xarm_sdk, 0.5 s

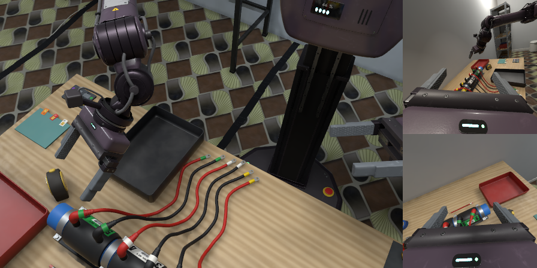R 635 -370 266, 67 -35 -66, -51 -86 -6, 110. L 463 77 370, 41 -91 -7, -85 -36 -39, 110. Camera 889 -1 875, -56 -24 -79, -39 92 0
right.set_servo_cartesian([635.1, -370.4, 266.4, -174.4, -48.5, -34.9])
right.set_gripper_position(850)
left.set_servo_cartesian([462.7, 76.5, 370.2, -100.5, -66.9, -145.8])
left.set_gripper_position(850)

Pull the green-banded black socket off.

right.set_servo_cartesian([649.5, -316.6, 199.3, -178.5, -47.3, -34.3])
left.set_servo_cartesian([462.3, 76.8, 370.3, -100.4, -66.8, -146.0])
